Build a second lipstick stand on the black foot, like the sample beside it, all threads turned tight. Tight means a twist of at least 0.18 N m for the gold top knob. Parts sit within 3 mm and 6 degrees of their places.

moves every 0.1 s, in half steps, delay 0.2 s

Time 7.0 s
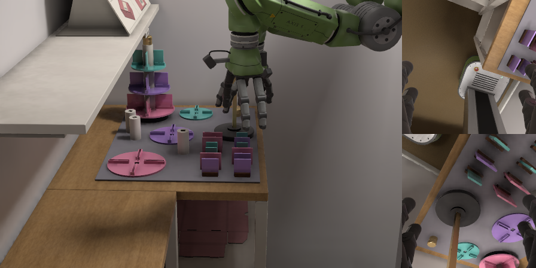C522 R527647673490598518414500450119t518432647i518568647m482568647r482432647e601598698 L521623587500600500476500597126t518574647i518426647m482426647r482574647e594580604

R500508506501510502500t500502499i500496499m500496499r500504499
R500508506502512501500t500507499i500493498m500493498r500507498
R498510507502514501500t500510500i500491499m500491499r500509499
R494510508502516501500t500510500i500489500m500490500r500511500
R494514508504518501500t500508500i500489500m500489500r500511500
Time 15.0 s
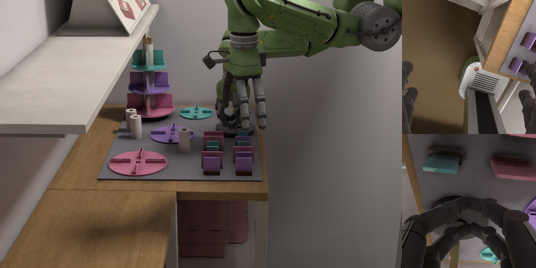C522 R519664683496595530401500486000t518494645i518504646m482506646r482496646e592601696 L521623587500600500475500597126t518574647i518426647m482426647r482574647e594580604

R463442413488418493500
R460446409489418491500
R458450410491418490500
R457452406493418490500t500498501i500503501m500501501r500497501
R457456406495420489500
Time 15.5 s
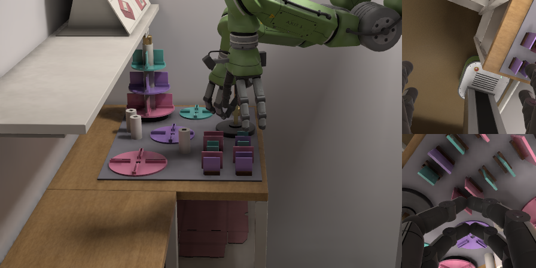C522 R508648658486598511441500419000t518491645i518505646m482507646r482494645e583594687 L521623587500600500476500597126t518574647i518426647m482426647r482574647e594580604

R459460412497426488500t500499501r500498501
R464466423497436490500t500501501i500500501m500499501r500500501
R476474442498450492500t500502500m500498500r500501500
R485480461499464496500t500503500i500498500r500502500
R493490481498482499500t500504500m500498500r500502500
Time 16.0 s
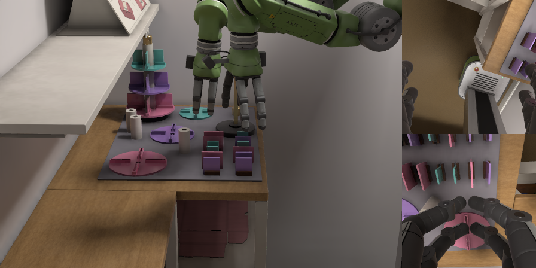C522 R498638635492600501502501400001t518490647i518507647m482508647r482492647e567580675 L521623587500600500476500597126t518574647i518426647m482426647r482574647e594580604

R499496496m500498500r500502500
Rt500510495i500483492m500484492r500515492
Rt500521487i500468479m500468479r500531480
R502498501500500500500t500515491i500475485m500475485r500524486
Rt500508496i500486493m500486493r500513494
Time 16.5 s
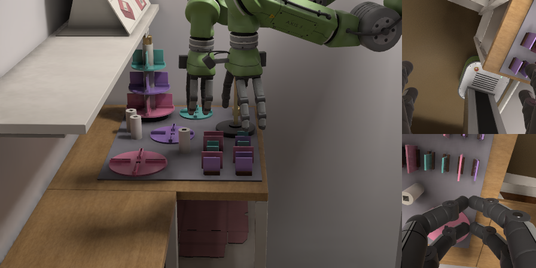C522 R496636631494600499514500401000t518494646i518505647m482506646r482494646e565577673 L521623587500600500476500597126t518574647i518426647m482426647r482574647e594580604

Rt500500499i500496498m500497498r500502499
Rt500500499i500497498
Rm500497498
Rr500503498
Ri500497499
hold
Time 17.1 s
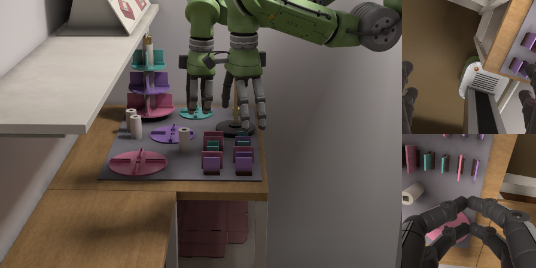C522 R496636630494600499514500401000t518492646i518505646m482506646r482494646e565577673 L521623587500600500475500597126t518574647i518426647m482426647r482574647e594580604

hold
Rr500503499
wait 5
B502504495
B507513481
B514526462
R497502497i500496498 B519536448
B521539445
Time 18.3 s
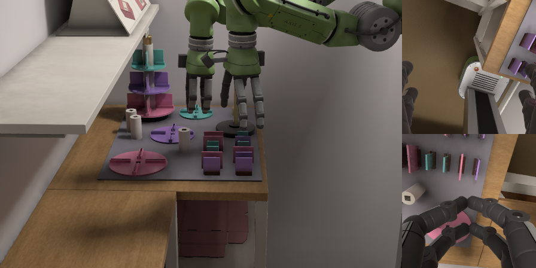C522 R494636633494600499511500401000t518492646i518505646m482506646r482493646e563577672 L517623589500600500479500598126t518574647i518426647m482426647r482574647e588580601

B519534451
B513524466
hold
hold
hold
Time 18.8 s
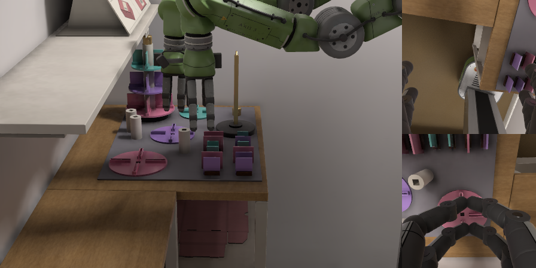C522 R480637638495600501495501400000t518492646i518505646m482506646r482493646e557577668 L496625590501600501494499600126t518574647i518426647m482426647r482574647e572580594

hold
hold
hold
hold
hold
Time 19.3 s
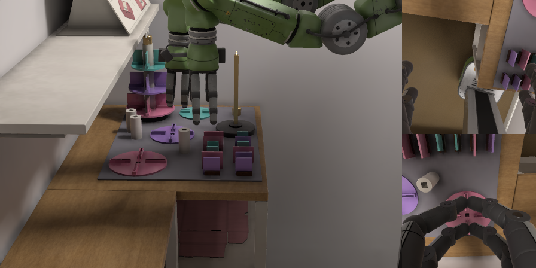C522 R482636641494600500495500400000t518492646i518505646m482506646r482493646e557577668 L498623593500600500495500600126t518574647i518426647m482426647r482574647e572580595

hold
hold
hold
R503502501 L503504501
R499516498e495514498 L499518498e496518500
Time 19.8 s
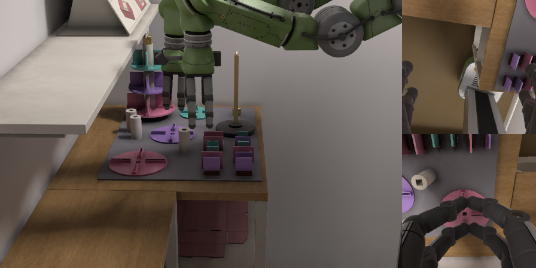C522 R481636639494600500495500400000t518492646i518505646m482506646r482493646e557578668 L497623592500600500495500600126t518574647i518426647m482426647r482574647e572580594

R499534498t500502499e497532499 L499532498e496534500
R502548499e498544501 L500546500e498544501
R503550501e498544501 L501550502e500548500
R504548503e498544501 L504548503e500548500
R504544504e498544501 L505544502e498546501
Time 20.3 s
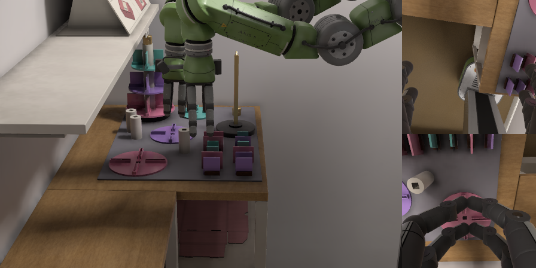C522 R481644639494600500495500400000t518492646i518505646m482506646r482493646e557585668 L497631592500600500495500600126t518574647i518426647m482426647r482574647e572588594

R504542503t500497501i500503501m500503501r500496501e497544499 L505542502e497544499
R503542501t500500501i500502501m500501501r500500501e497544499 L503542501e497546499
R503544501e497544499 L500542500e496546500
R503538501t500502500m500499500e497542499 L501538502e496542500
R503524501i500501500m500501500r500500499e497536499 L503524501e497532499
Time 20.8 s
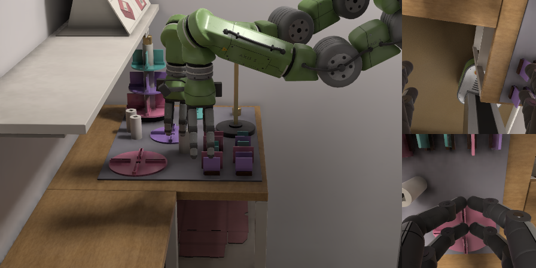C522 R481656639494600500495500400000t518491646i518507647m482508647r482492646e557597668 L497644592500600500495500600126t518574647i518426647m482426647r482574647e572600594

Rt500509495i500485492m500486492r500514492 L504508503
Rt500520488i500470481m500471481r500529481
Rt500527482i500462470m500462471r500537472
Rt500519488i500471480m500471481r500528481
R501500502t500512493i500480488m500480489r500519489
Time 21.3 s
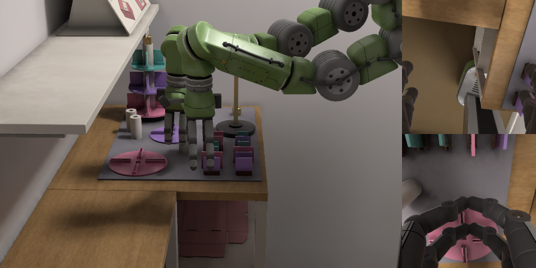C522 R481661639494600500494500400000t518494645i518504645m482505645r482495644e557602668 L497648592500600500495500600126t518574647i518426647m482426647r482574647e572604594

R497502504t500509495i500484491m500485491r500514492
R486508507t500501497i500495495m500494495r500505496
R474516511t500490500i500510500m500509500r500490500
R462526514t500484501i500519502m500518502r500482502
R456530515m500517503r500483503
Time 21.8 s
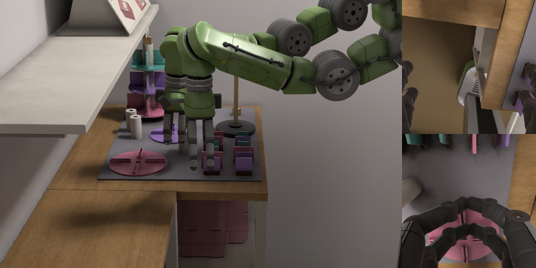C522 R479662640494600500495500400000t518492644i518504644m482506644r482494644e554600668 L497648592500600500495500600126t518574647i518426647m482426647r482574647e572604594

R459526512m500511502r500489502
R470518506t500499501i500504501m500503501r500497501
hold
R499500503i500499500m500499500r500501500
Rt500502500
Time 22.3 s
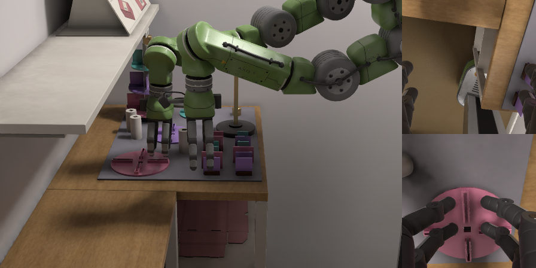C522 R469669643495600500495500400029t518478646i518522647m482522647r482478646e545592667 L497648592500600500495500600126t518574647i518426647m482426647r482574647e572604594

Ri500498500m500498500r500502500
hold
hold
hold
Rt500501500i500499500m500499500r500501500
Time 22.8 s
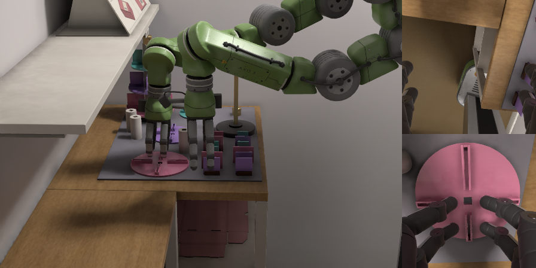C522 R469669643494600500495500400025t518480646i518520647m482520647r482480646e545592667 L497648592500600500495500600126t518574647i518426647m482426647r482574647e572604594

hold
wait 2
R519492502
R538488501
R558488500
R564488499501500497500
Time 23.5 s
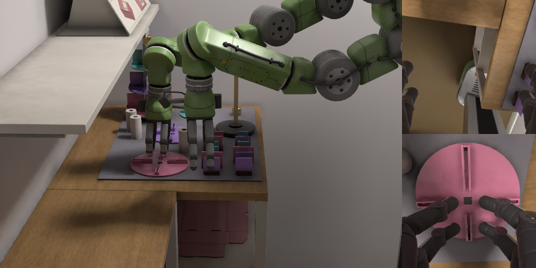C522 R470668643494600500495500400023t518481646i518519647m482519647r482481646e546594667 L497648592500600500495500600126t518574647i518426647m482426647r482574647e572604594

R558500500
R540510500
R522512500
R507504501
hold
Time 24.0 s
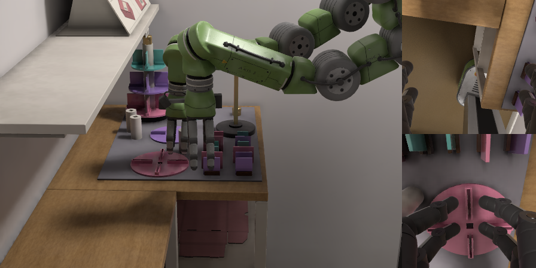C522 R483667642495600501495500400023t518481646i518519647m482519647r482481646e559605670 L497648592500600500495500600126t518574647i518426647m482426647r482574647e572604594

hold
R503508501
R501518502498498501500
R501524502
R501524502
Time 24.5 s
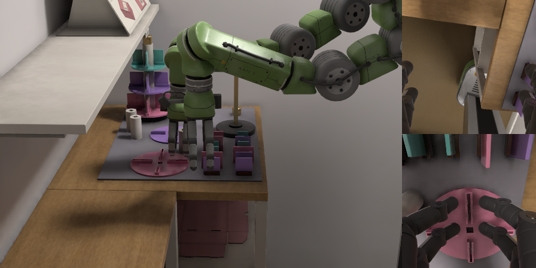C522 R484670642495600501495500400023t518481646i518519647m482519647r482481646e559606670 L497648592500600500495500600126t518574647i518426647m482426647r482574647e572604594

R503522501
R503518501
hold
hold
R504500503t500502500i500498500m500497500r500502500
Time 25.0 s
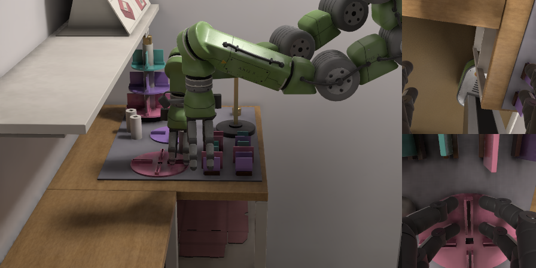C522 R483675642495600500495500400022t518481646i518519646m482519647r482481646e559607670 L497648592500600500495500600126t518574647i518426647m482426647r482574647e572604594

Rt500504500i500496500m500495500r500504500
Ri500496500m500495500r500504500
Rt500504500i500496500m500495500r500504500
Rt500504500i500496500m500495500r500504500
Ri500496500m500495500r500504500
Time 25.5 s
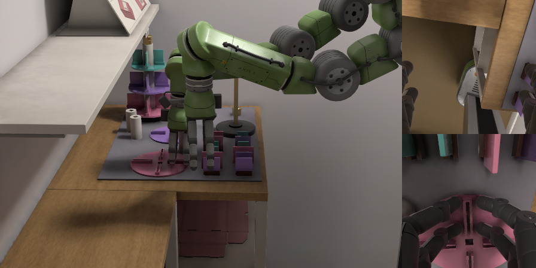C522 R484675642495600500495500400015t518485646i518515646m482514647r482484646e559607670 L497648592500600500495500600126t518574647i518426647m482426647r482574647e572604594

Rt500504500i500496500m500495500r500504500
Rt500499500i500496500m500499500r500505500
Ri500496500r500499500
Rt500505498i500493497m500490496r500508497
Rt500517493i500479489m500476488r500523489
Rt500526486i500467478m500464477r500535478
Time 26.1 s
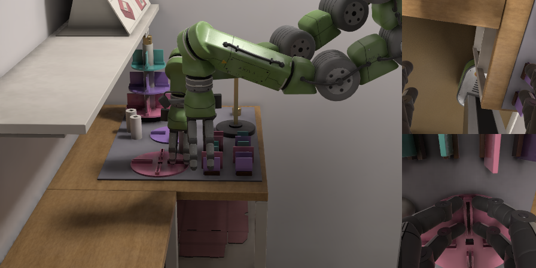C522 R484675642495600500495500400009t518486646i518511647m482511647r482487647e559607670 L497648592500600500495500600126t518574647i518426647m482426647r482574647e572604594

Rt500527485i500465476m500463474r500537475 L503498501
Rm500463475r500536476
Rt500520488i500470480m500467477r500533478
Ri500469479r500534477
hold
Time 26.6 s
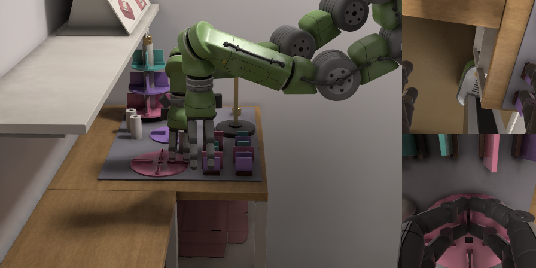C522 R483674642495600500495500400000t518494644i518506644m482506645r482491645e559607670 L497648592500600500495500600126t518574647i518426647m482426647r482574647e572604594

R503504501
R503492501
R502476499
R496448493501496502500
R495428489501492502500
R504416498499490503500
R516416514499490503500
R538428544501492502500
